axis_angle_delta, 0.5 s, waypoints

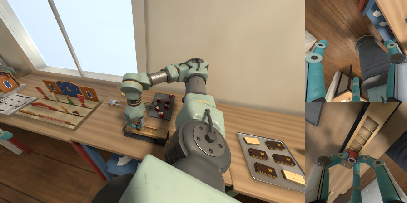R 307 -371 92, 1 1 -100, -24 97 0, 20, tips 0 -30 147, 9 7 146, -10 7 147. L 451 29 318, 0 0 -100, 0 -100 0, 142, tips 0 82 147, 71 -41 147, -71 -41 147. Base. Head -62 39. Camera 65 -78 554, 36 -68 -64, -89 -47 0

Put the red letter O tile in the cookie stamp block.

right position: 0.2 -0.1 -0.6; rotation: 0.49 -0.67 0.55 0.8; gripper: 0.5; thumb: 0.0 0.6 -0.2; index: -0.2 -0.3 -0.1; middle: 0.1 -0.3 -0.1
left rotation: -0.69 -0.72 0.06 0.1
base: 0.0 0.0 0.0
